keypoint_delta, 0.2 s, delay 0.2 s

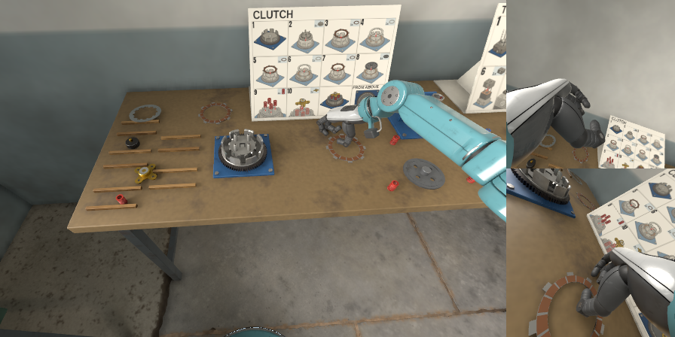R 236 504 499, 0 100 0, -69 0 72, 18, tips 16 24 107, 17 70 107, 6 43 74. L -185 62 315, 74 37 56, 51 24 -83, 18, tips 17 -24 106, 17 -69 107, 6 -44 74. Base. Camera 1300, 0 79 61, 100 0 0

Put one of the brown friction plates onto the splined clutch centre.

R501503500495501505505501495t501505500i500496501m500500500 L500500500503501496498499503t500501500i500500500m500500501
